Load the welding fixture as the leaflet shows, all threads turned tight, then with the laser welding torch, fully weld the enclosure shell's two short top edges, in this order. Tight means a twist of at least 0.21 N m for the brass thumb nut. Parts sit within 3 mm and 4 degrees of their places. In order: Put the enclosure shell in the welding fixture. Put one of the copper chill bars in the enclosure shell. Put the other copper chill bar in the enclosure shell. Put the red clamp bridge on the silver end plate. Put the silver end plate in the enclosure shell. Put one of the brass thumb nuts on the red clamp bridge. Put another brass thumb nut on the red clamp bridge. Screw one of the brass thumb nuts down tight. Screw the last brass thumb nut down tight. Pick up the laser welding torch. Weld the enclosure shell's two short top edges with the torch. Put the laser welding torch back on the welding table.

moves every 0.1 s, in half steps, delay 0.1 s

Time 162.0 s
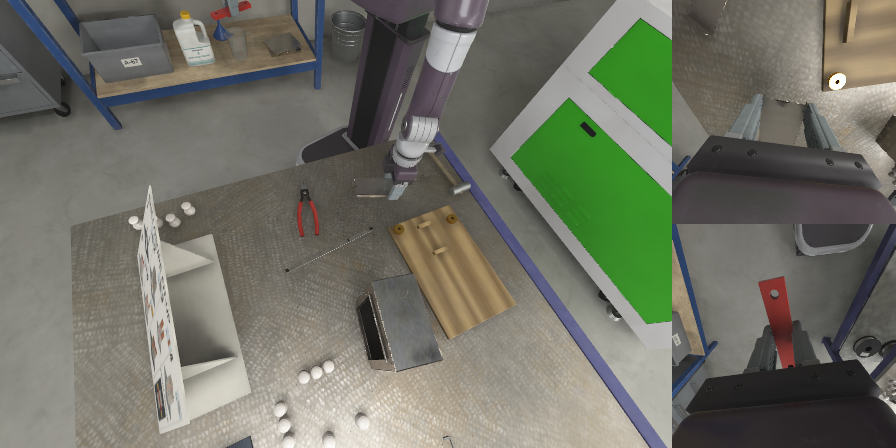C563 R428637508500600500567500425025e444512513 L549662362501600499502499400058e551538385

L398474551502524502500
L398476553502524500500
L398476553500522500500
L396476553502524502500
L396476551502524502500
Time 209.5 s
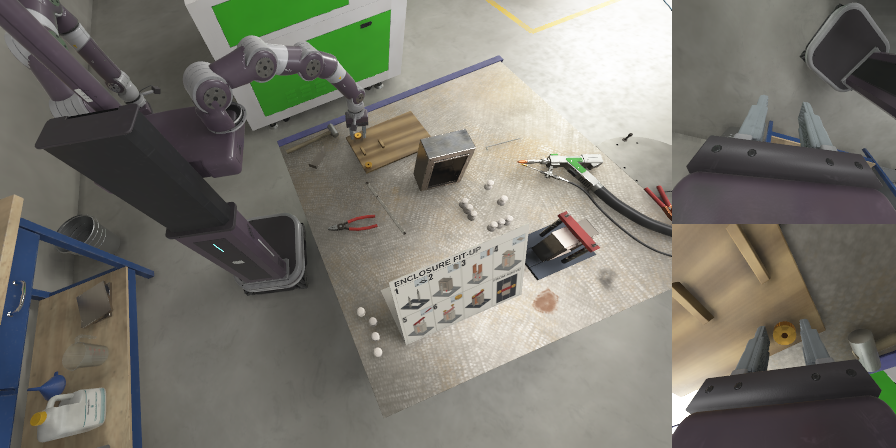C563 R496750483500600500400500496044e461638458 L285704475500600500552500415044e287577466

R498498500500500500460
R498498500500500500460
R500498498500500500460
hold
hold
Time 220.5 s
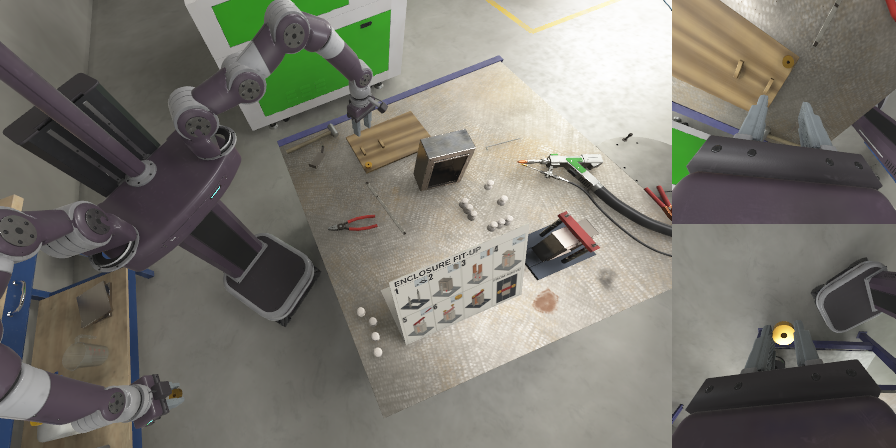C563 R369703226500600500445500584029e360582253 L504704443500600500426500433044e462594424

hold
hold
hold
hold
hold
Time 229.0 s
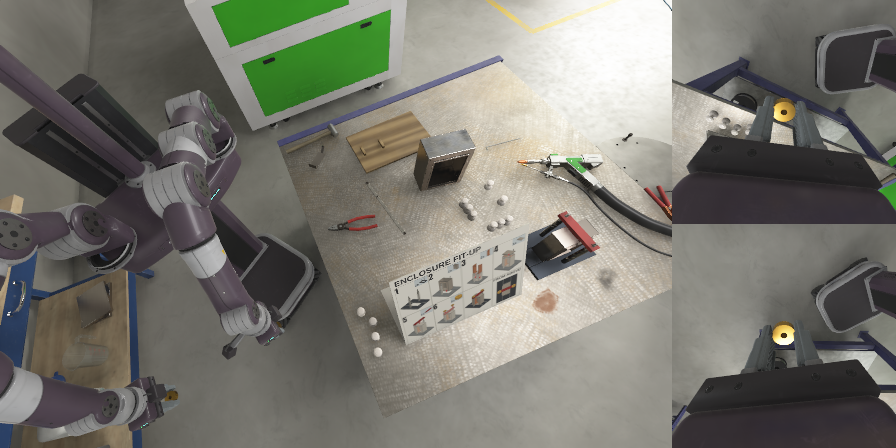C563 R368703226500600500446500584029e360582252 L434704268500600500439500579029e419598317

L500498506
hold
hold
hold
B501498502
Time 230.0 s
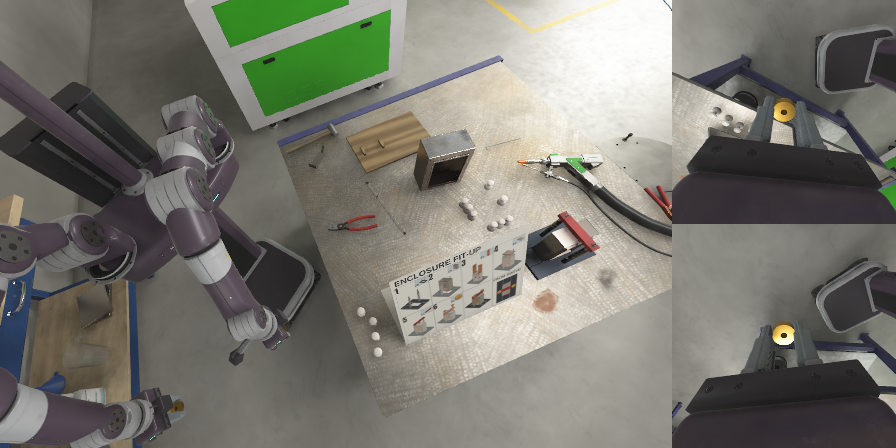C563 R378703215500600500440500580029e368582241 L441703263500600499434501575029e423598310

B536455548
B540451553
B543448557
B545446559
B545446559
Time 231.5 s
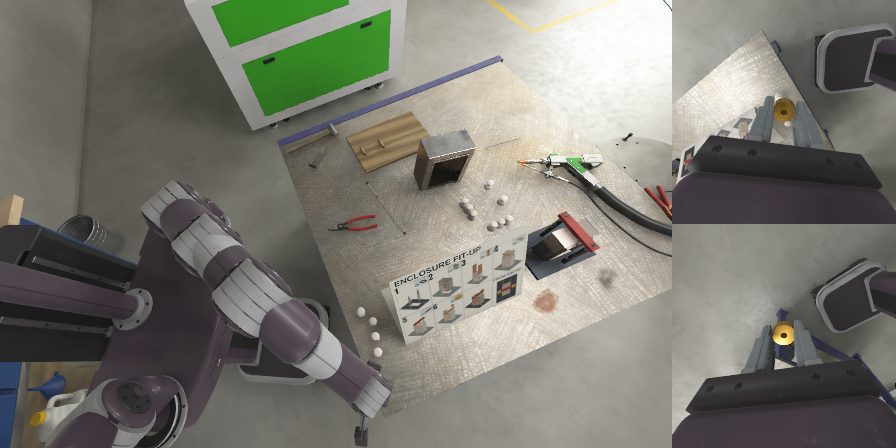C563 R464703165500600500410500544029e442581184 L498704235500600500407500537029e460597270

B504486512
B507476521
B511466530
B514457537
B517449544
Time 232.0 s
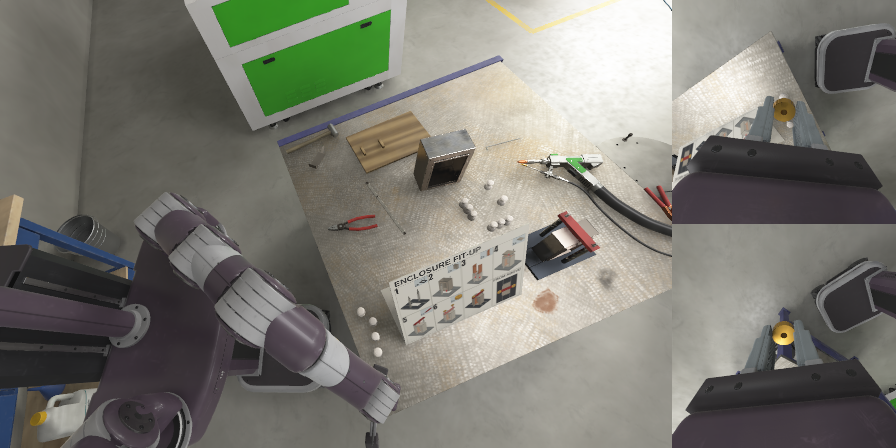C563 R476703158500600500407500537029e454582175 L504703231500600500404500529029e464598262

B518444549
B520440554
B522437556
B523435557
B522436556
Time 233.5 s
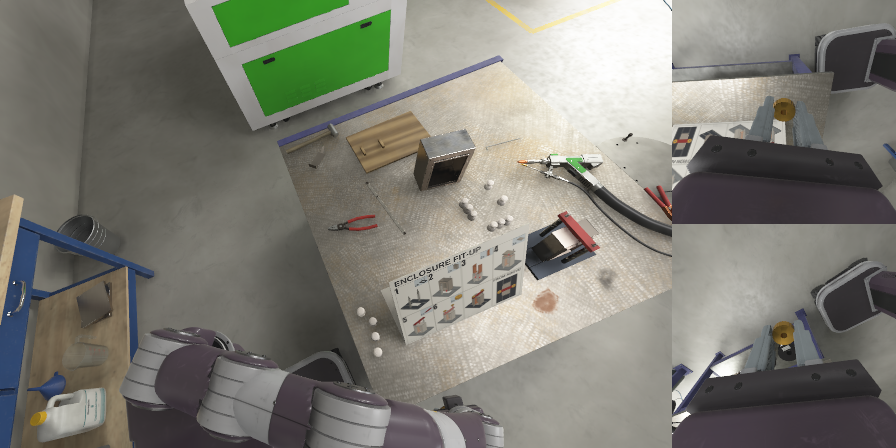C563 R546703141500600500400500495029e518581147 L542704219500600500401500487029e492597231

B502483515
B502475523
B502467530
B504460537
B505454543
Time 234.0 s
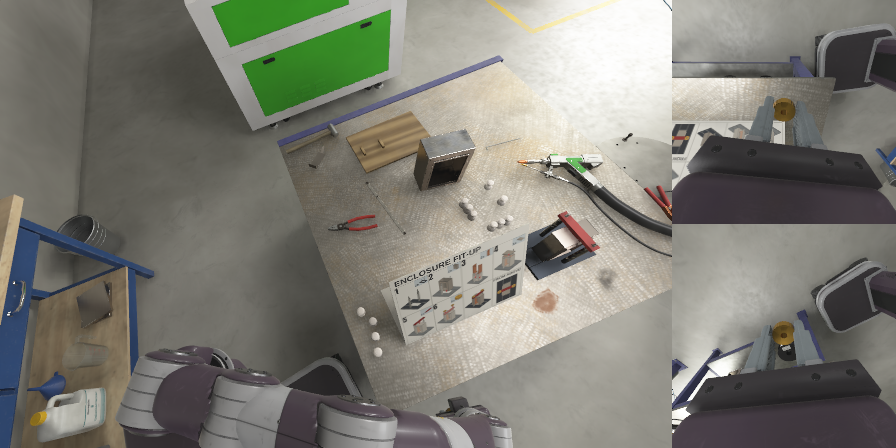C563 R558703140500600500401500486029e530582144 L547704218500600500402500478029e497598225

B505449548
B506444552
B507440556
B507436559
B508434561
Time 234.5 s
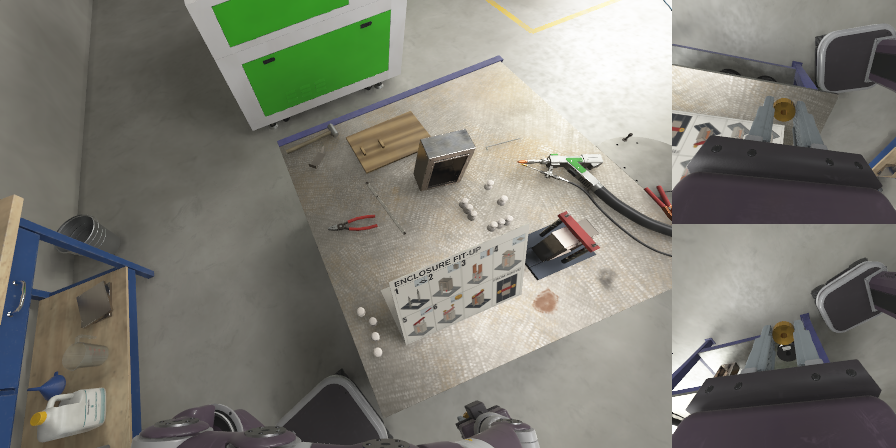C563 R584703143500600500405500468029e556582141 L558704216500600500408500460029e507598214

B508432563
B508432564
B508432563
B508434561
B508435560
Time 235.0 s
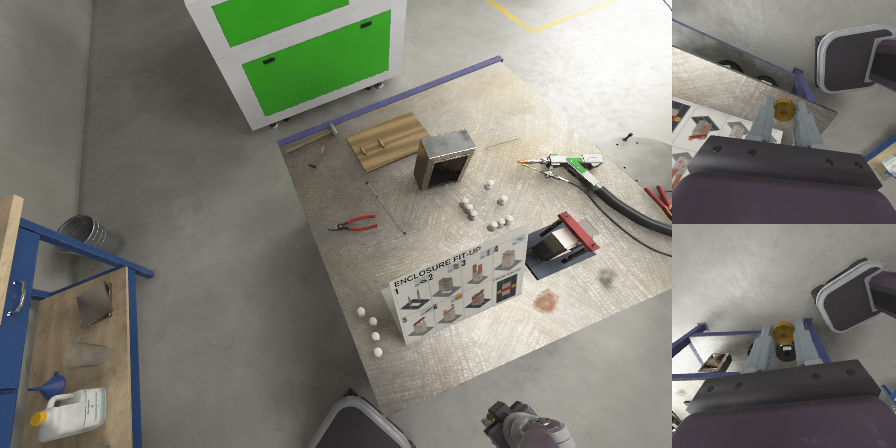C563 R613703152500600500415500447029e586582144 L571703218500600500420500440029e522598204

B507439557
B506442553
B506447549
B505453544
B504459538
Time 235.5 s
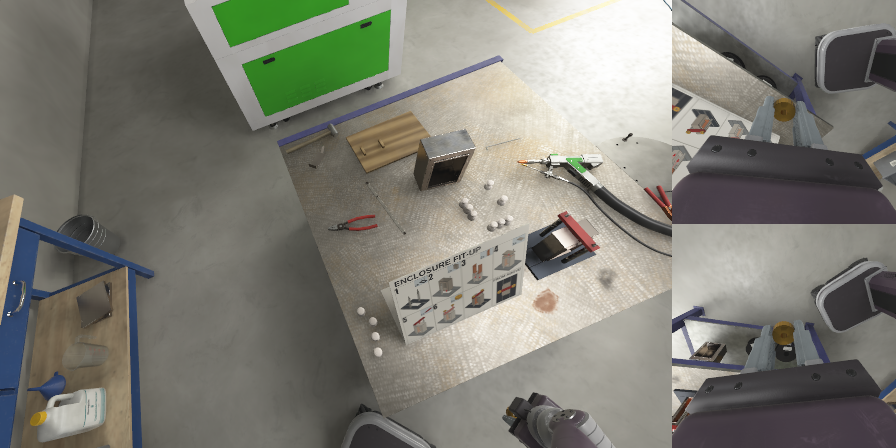C563 R635703164500600500426500432029e610581151 L582704221500600500432500427029e536598198

B503466532
B503473525
B502481518
B501488511
B500494505
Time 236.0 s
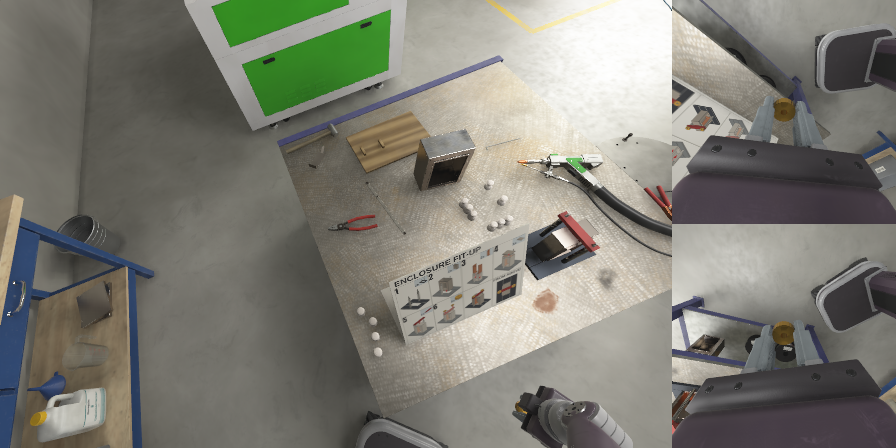C563 R644703171500600500432500426029e620581156 L586704223500600500439500421029e542598197

B502493505
B507485511
B512474519
B516465527
B519456533
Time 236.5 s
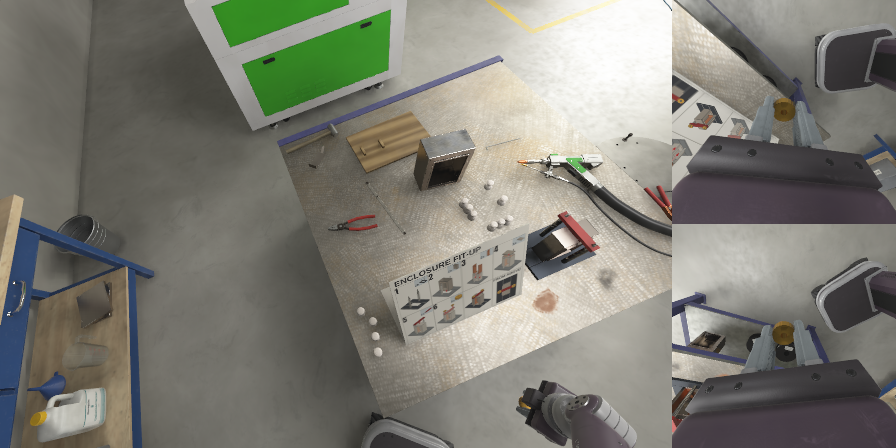C563 R651703178500600500436500423029e629582162 L591703227500600500443500418029e549598198

B523449538
B526443543
B528440547
B529437548
B530436549
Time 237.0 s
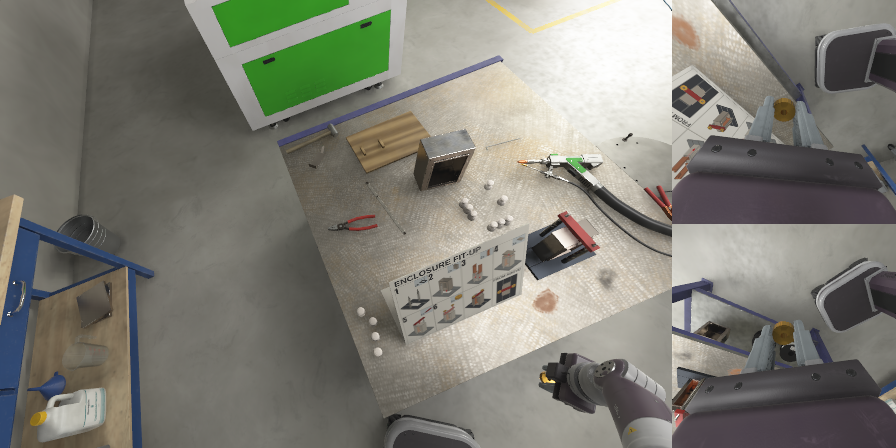C563 R674703202500600500449500414029e654582183 L606704242500600500456500410029e570598207

B530436548
B528439546
B526444543
B524449539
B520456534
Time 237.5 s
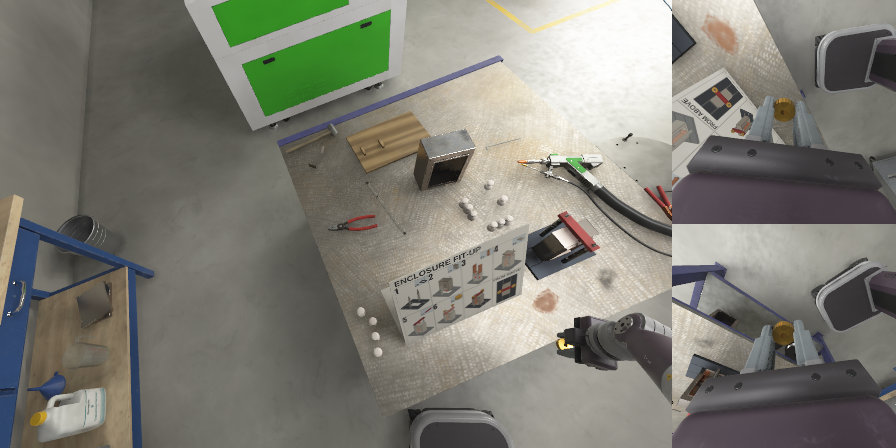C563 R693703232500600500464500407029e676581209 L620704260500600500471500404029e589598219

B516464527
B512473520
B507483512
B503493506
B503494503
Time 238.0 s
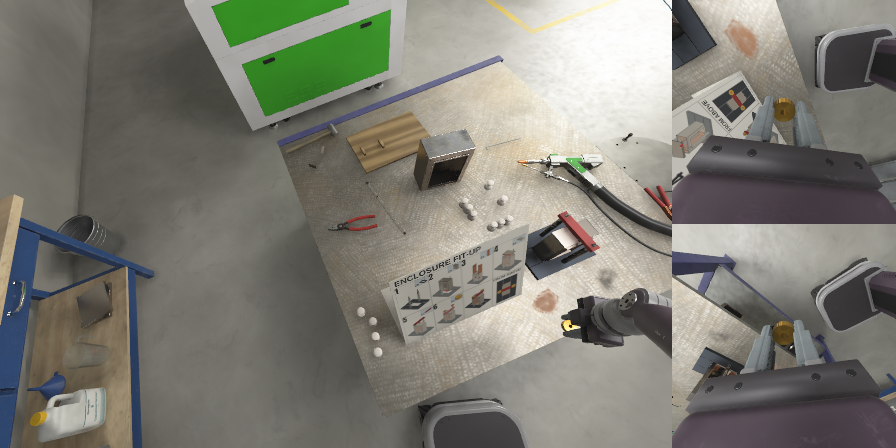C563 R699703244500600500470500405029e683581220 L624704267500600500477500403029e596597225

B505487506
B509476511
B514466515
B518457518
B521450522
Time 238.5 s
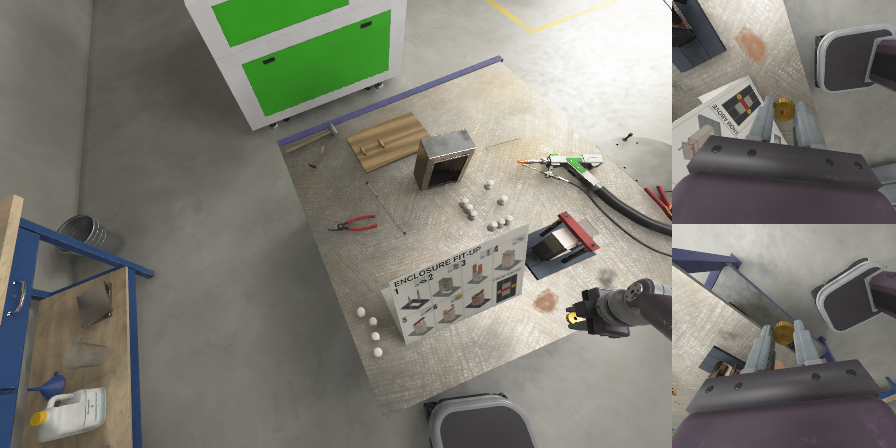C563 R706703253500600500473500404029e690582227 L630703273500600500481500402029e602598229

B523445525
B525440527
B526437528
B527435529
B528436529
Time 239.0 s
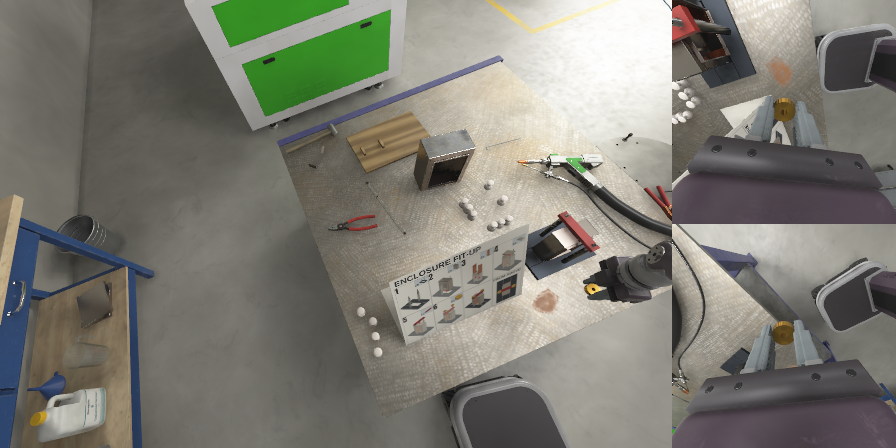C563 R726703281500600500483500401029e714582256 L649703294500600500491500400029e627598248

B527437529
B525440527
B523445525
B521451522
B517458518
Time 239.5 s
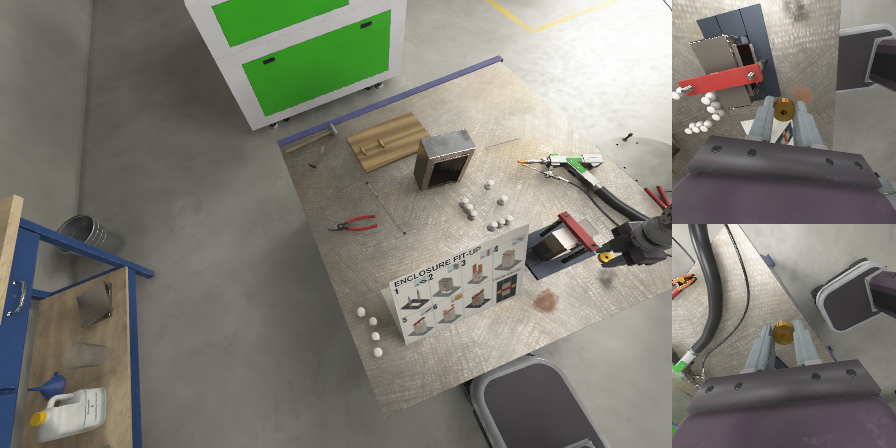C563 R740703306500600500492500400029e729581277 L662704312500600500500500400029e642598263

B514467514
B510476511
B506486507
hold
hold
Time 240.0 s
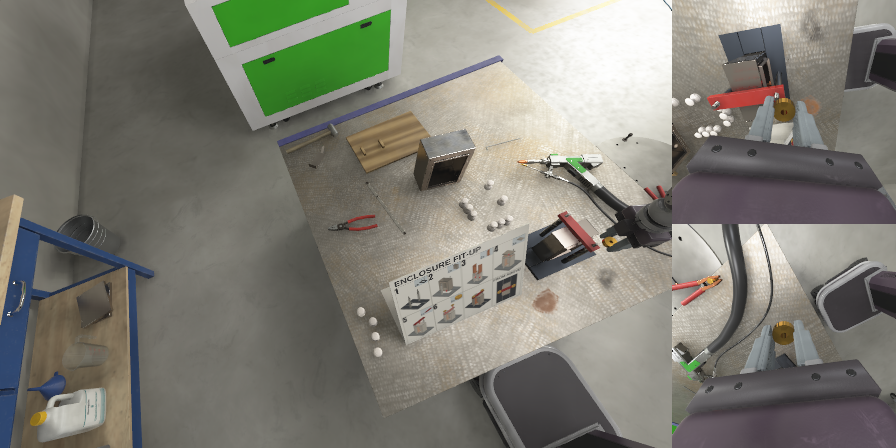C563 R746703319500600500496500400029e737581292 L668704322500600500504500400029e652597273

hold
hold
hold
hold
hold
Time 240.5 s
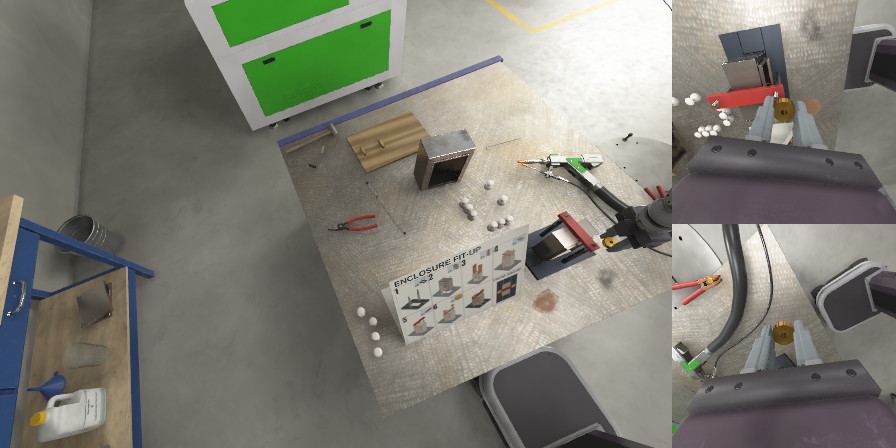C563 R746703319500600500496500400029e737582292 L668704321500600500504500400029e652598273

hold
L492500500
L488506503
L484510507500498500500
L483510509
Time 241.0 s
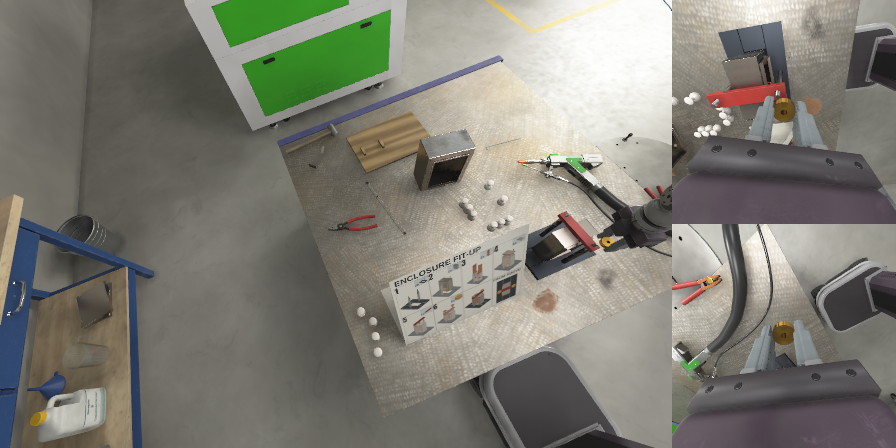C563 R746703319500600500496500400029e737582292 L666705322500600500505500400029e651600274

L483508509
L484506505502498500500
L490502503
hold
hold
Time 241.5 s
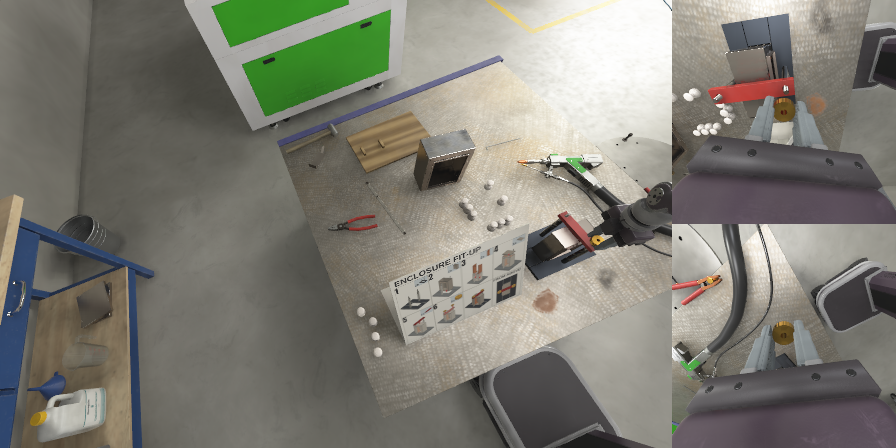C563 R746703319500600500496500400029e737582292 L663707324500600500506500400029e649602275

hold
hold
hold
hold
L500498496
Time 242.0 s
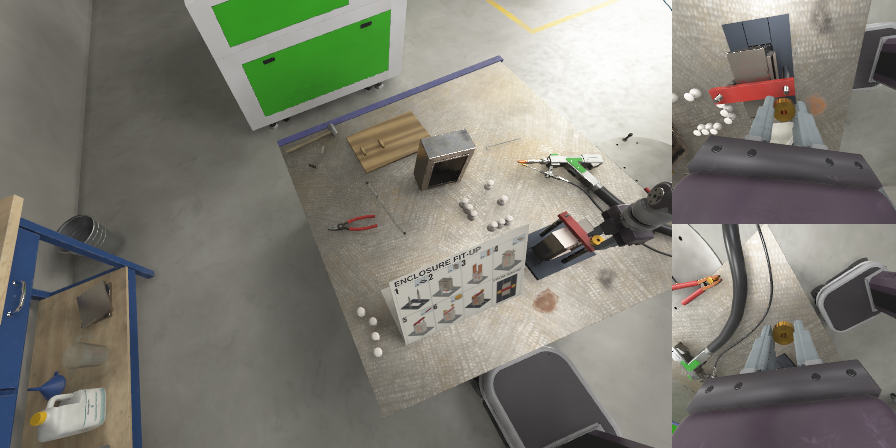C563 R746703319500600500496500400029e737582292 L663707324500600501506501400029e649602275

L504502496
L508504496498500500500
L510506499
L508506498
L508506496
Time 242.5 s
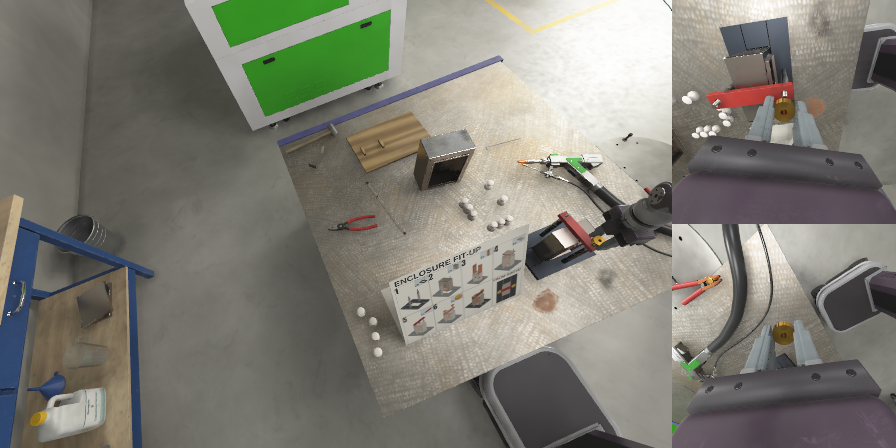C563 R746703319500600500496500400029e737582292 L665708324500600499506499400029e650604275

L508504496
L506506496
L502508498
L500510498
L500510498
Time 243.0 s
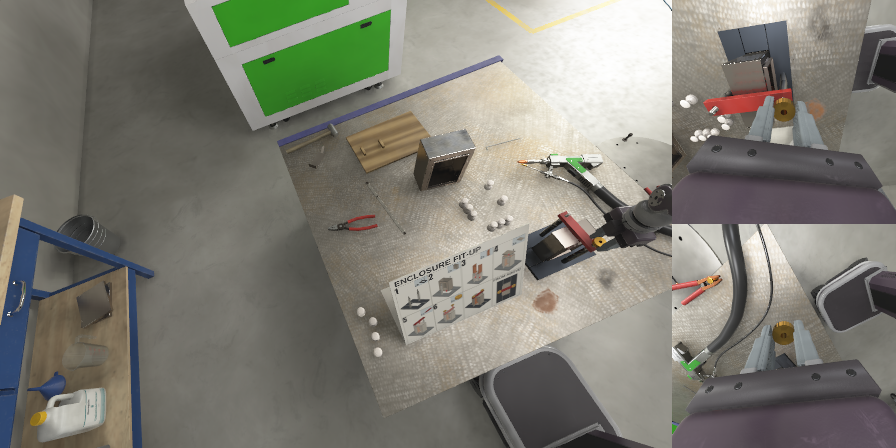C563 R746703319500600500496500400029e737582292 L667711324500600499506499400029e651606275

L500510498
L498508496
L498508496
L498506498
L498498498
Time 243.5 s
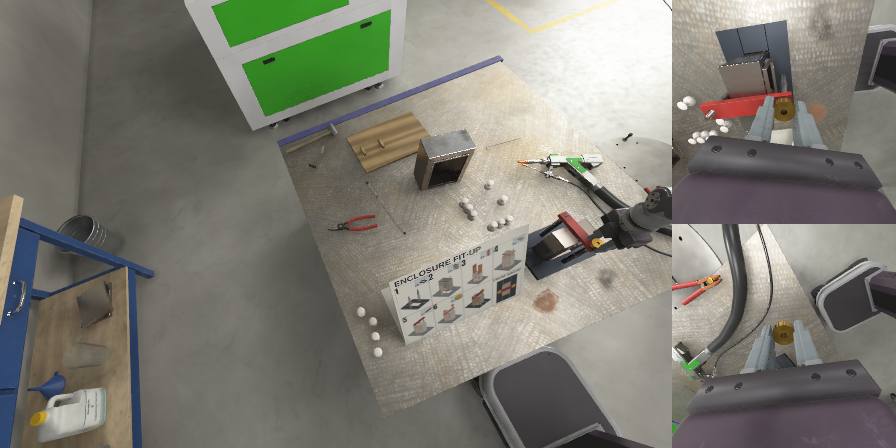C563 R746703318500600500496500400029e737582292 L667713324500600500506500400029e651608275

hold
hold
hold
hold
hold
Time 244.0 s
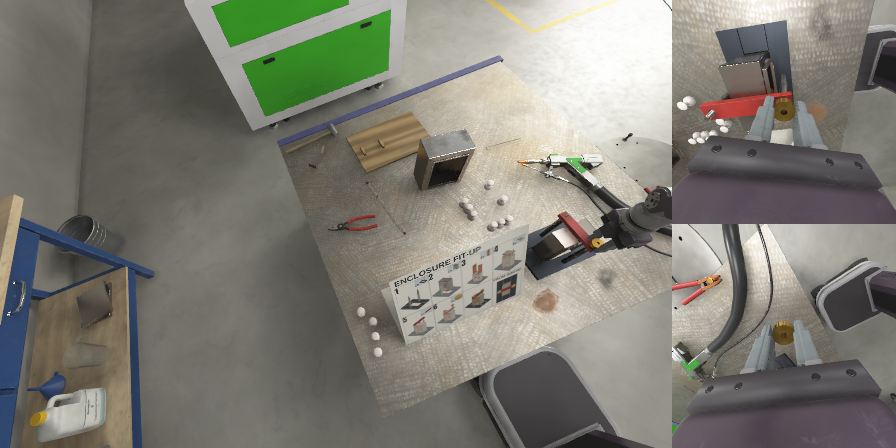C563 R746703319500600500496500400029e737582292 L667713324500600500506500400029e651608275

L498498498500546500500
L498498498500590498500
L498498498500612498500
L498498498500614500500
L498498498500614500500
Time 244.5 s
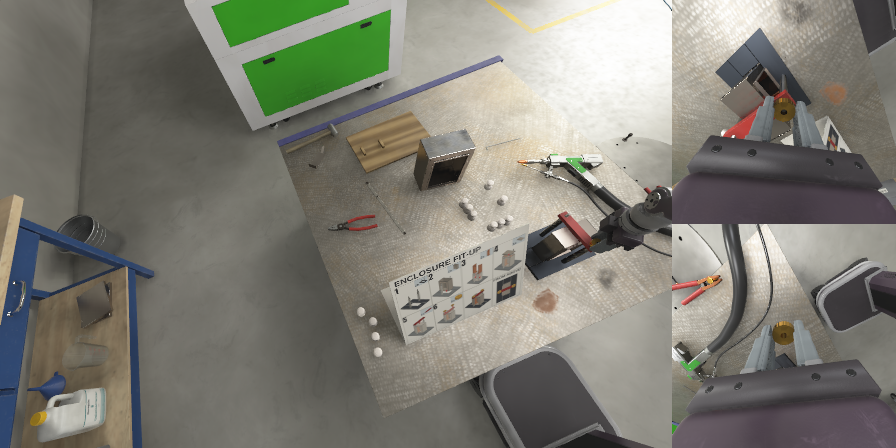C563 R746703319500600500496500400029e737582292 L667713324500600500439500421029e651608275

L498498498500612500500
L498498498500612500500
L498498498500614500500
L498498498500614500500
L500498496500612500500
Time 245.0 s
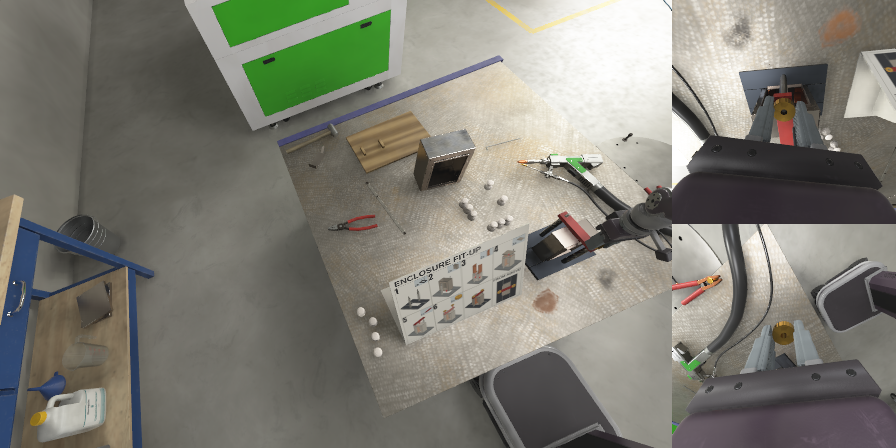C563 R746703319500600500496500400029e737582292 L667713324499600500400499500029e652608275

L500498496500612500500
L500498496498614500500
L500498496498614500500
L498498496498612498500
L498498496500612498500
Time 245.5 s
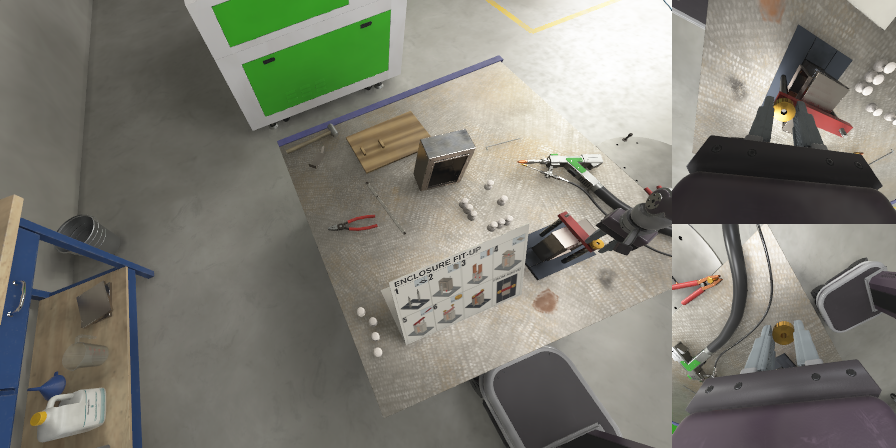C563 R746703319500600500496500400029e737582292 L666713324499600500456499590029e652607275

L500498496500612498500
L500498496500614500500
L500498496500606500500
L498498496498568500500
L498498496500526500500
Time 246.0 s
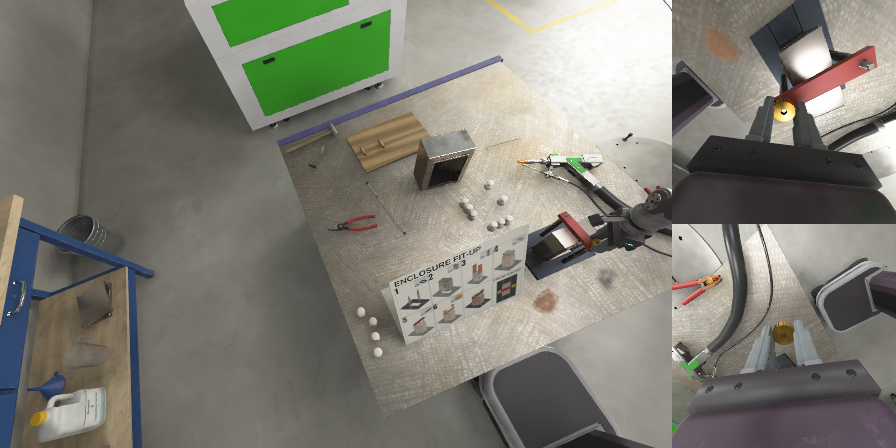C563 R746703319500600500496500400029e737582292 L666713324500600501543499590029e651607275

hold
hold
L500498496498500500510
hold
hold
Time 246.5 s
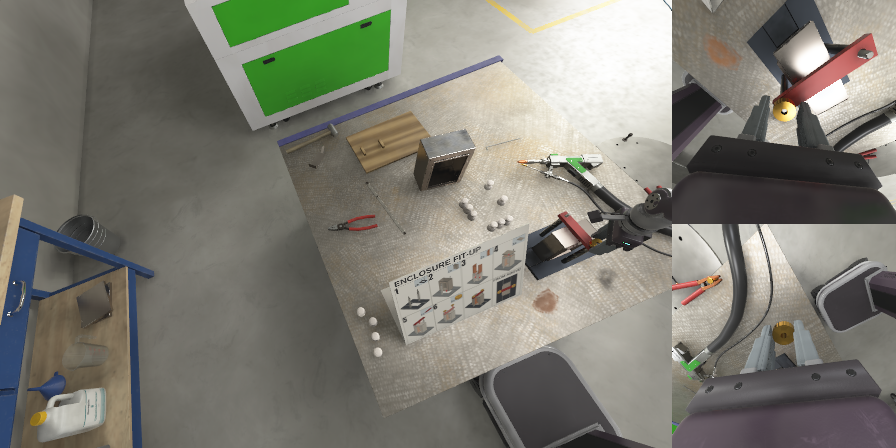C563 R746703319500600500496500400029e737582292 L667713324500600500545500589039e651608275

L498498498
L498498498502492500500
L498498498502456500500
L498498498500418500500
L498498498500396500500
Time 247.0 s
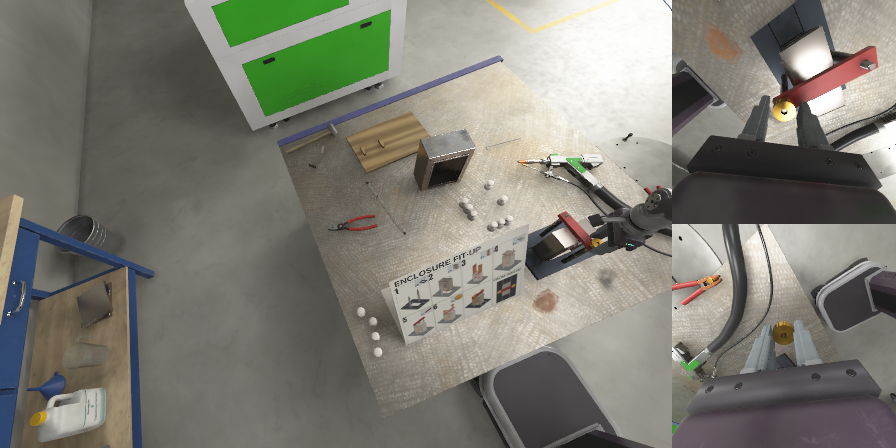C563 R746703319500600500496500400029e737582292 L666713324500600500517500599039e651608275

L500498498500392500500
L500498498500392502500
L500498498500392502500
L498498496502392500500
L498498496502392500500
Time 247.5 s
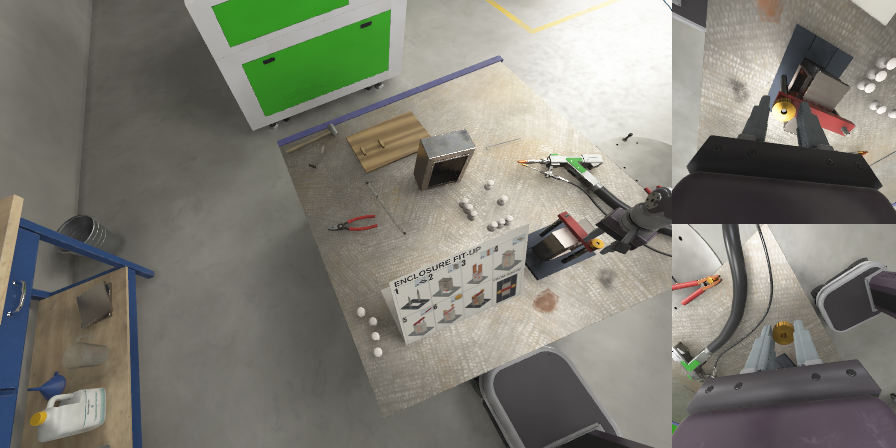C563 R746703319500600500496500400029e737582292 L667713324499600500428499569039e652608275

L498496498500390500500
L500498498500390500500
L498498498500392500500
L498498498500392500500
L498498498500392500500
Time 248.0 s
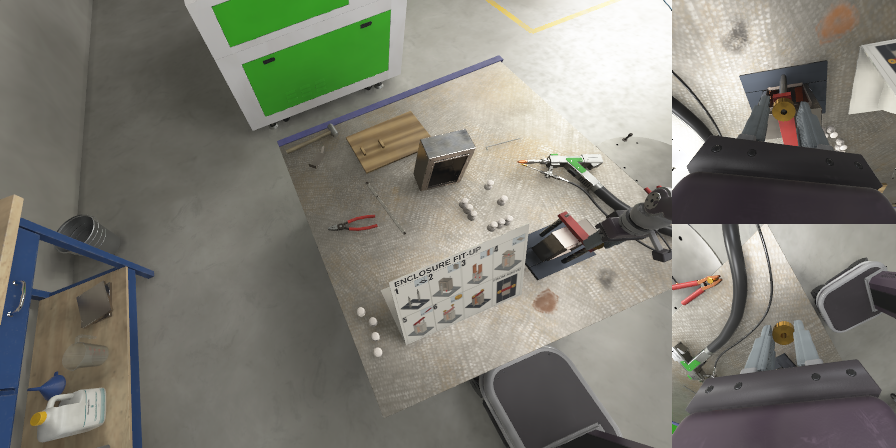C563 R746703319500600500496500400029e737582292 L666713324500600500401500488039e651608275

L500498496500392502500
L500498496502392502500
L500498498502392500500
L498498498502392500500
L498498496500392500500
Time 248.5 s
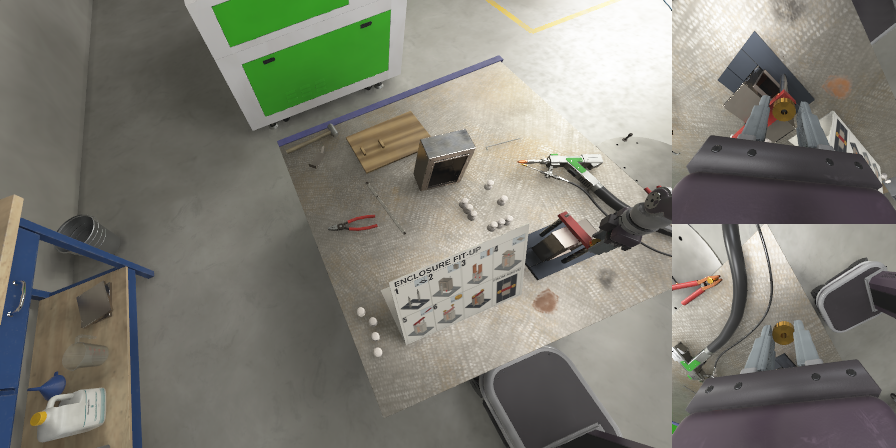C563 R746703319500600500496500400029e737582292 L667713324500600500463500407039e651608275

L498498496500392500500
L500498498500392500500
L500498498502392500500
L500498498502398502461
L498496498500434500500
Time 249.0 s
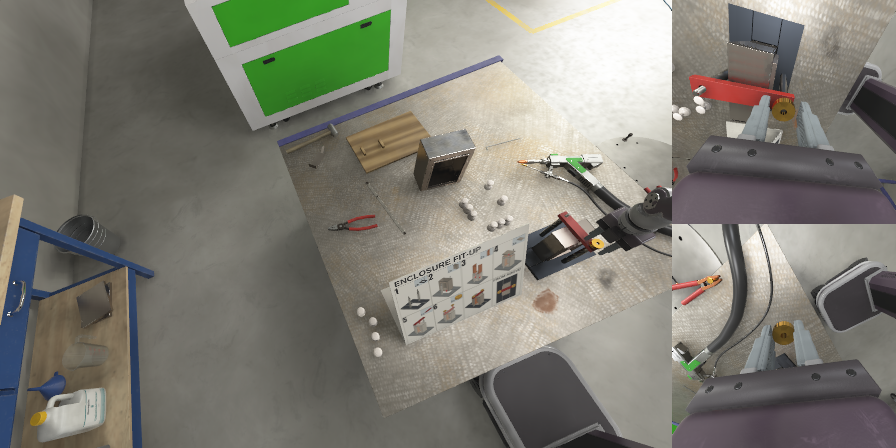C563 R746703319500600500496500400029e737582292 L667713324500600500555500417029e651608275

L498498496500474500500
hold
L498498498500508500500
L498498496500544500500
L498498496500584500500
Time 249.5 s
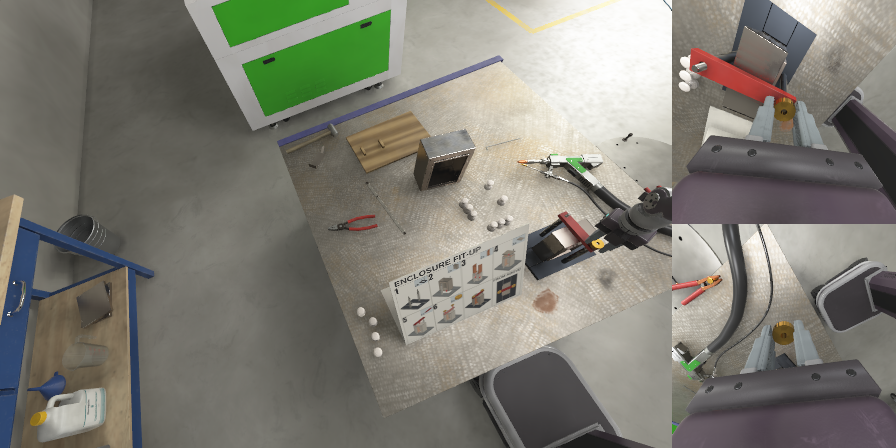C563 R746703319500600500496500400029e737582292 L667713324500600500555500416029e651608275

L498498496500604500500
L498498496500608500500
L498498496498608500500
L498498496498608498500
L498498496498610498500
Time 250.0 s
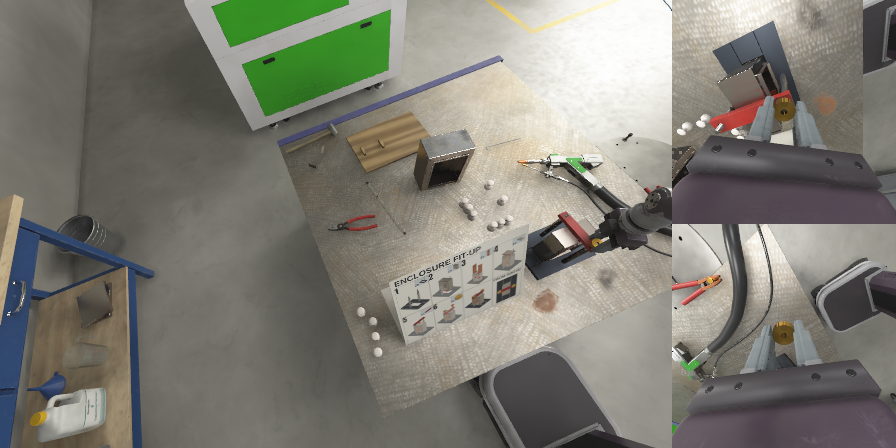C563 R746703319500600500496500400029e737582292 L667713324500600500463500407029e651608275

L498498496498610500500
L498498496500608500500
L498498496500608500500
L498498496498608500500
L498498496498608500500
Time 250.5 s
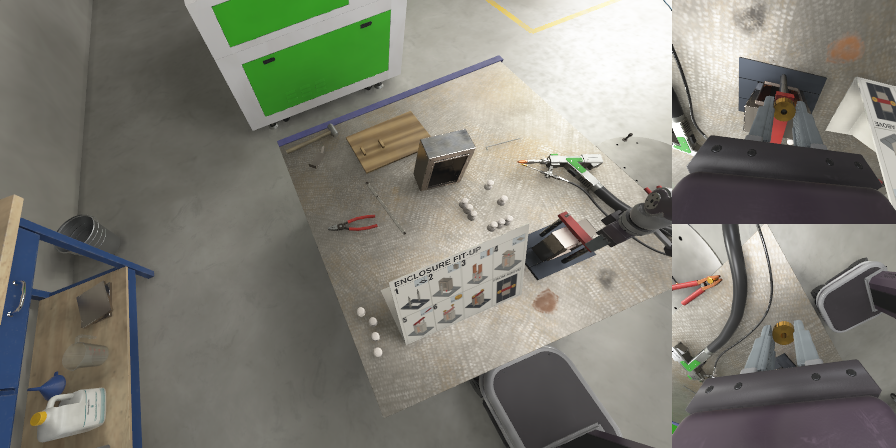C563 R746703319500600500496500400029e737582292 L667713324500600500402500479029e651608275

L498498496500608500500
L498498498500610500500
L498498498498610500500
L498498498498608500500
L498498498500608498500
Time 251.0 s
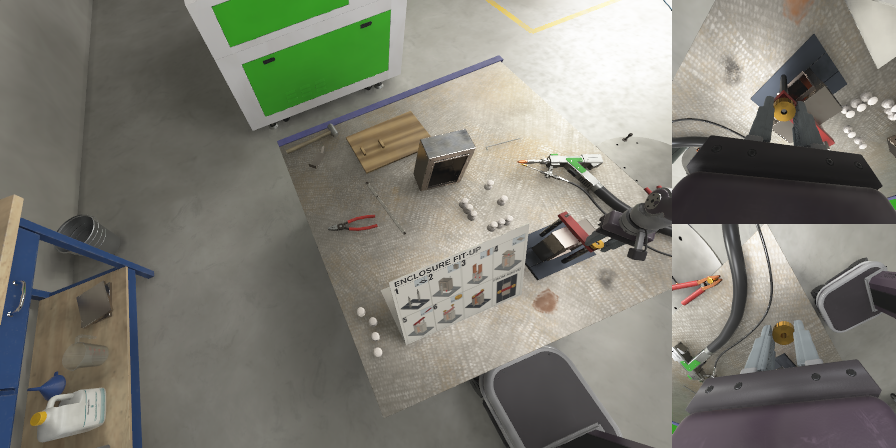C563 R746703319500600500496500400029e737582292 L667713324499600500428499569029e652609275

L498498498500608498500
L498498498500608498500
L498498498500608500500
L498498498500608500500
L498498498500602500500
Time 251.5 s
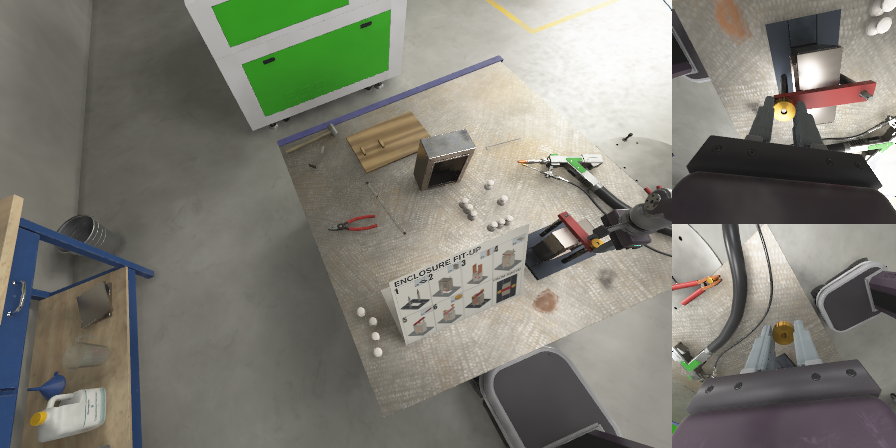C563 R746703319500600500496500400029e737582292 L667713324500600501507499600029e651608275

L498498498500566500500
hold
L498498498500504500500
hold
hold
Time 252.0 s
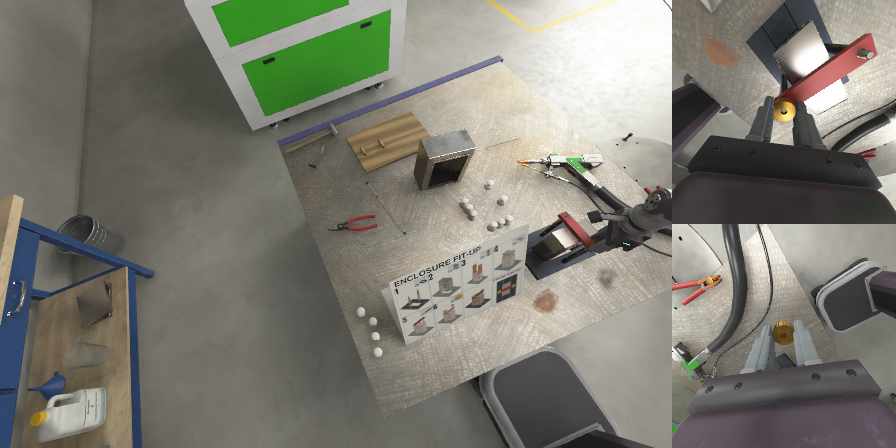C563 R746703319500600500496500400029e737582292 L667713324500600501545499589029e651608275

L498498498500500500510
hold
hold
hold
L500496496500492500500
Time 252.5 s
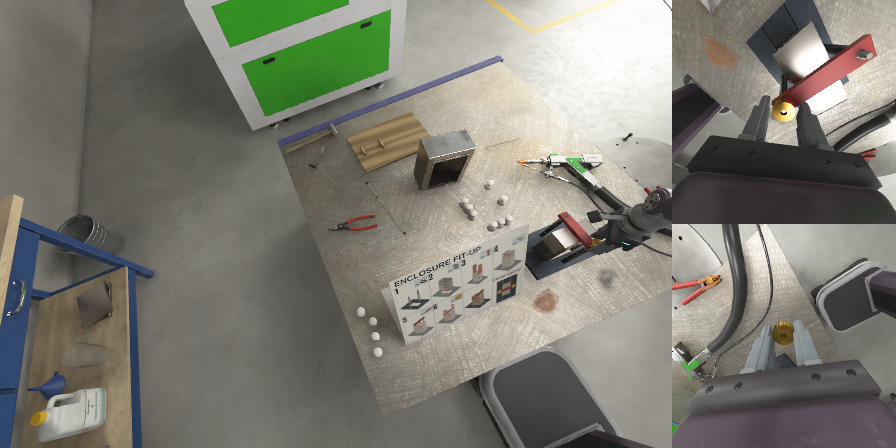C563 R746703319500600500496500400029e737582292 L666713324500600501545499589039e651608275

L500496496500456500500
L500498496500418500500
L498500498500396500500
L498498498500392500500
L498498496500392502500
